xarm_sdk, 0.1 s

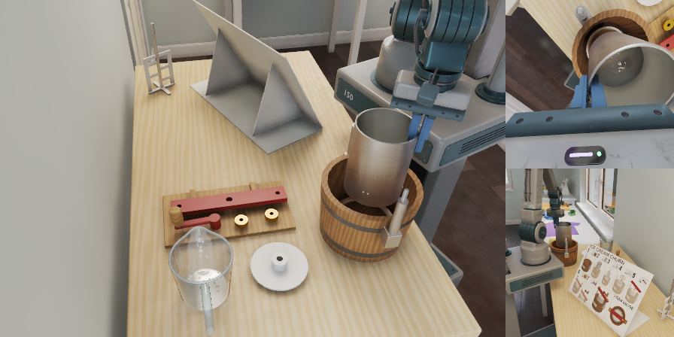R 300 252 255, 1 0 -100, 62 -78 0, 4. Base. Camera 839 640 724, -36 -66 -66, -87 49 0
arm.set_servo_cartesian([299.7, 252.4, 254.7, 179.9, -0.5, 38.6])
arm.set_gripper_position(32)
base.move(0.0, 0.0, 0.0)

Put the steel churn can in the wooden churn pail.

arm.set_servo_cartesian([298.6, 248.8, 209.6, 179.1, -0.1, 38.5])
arm.set_gripper_position(0)
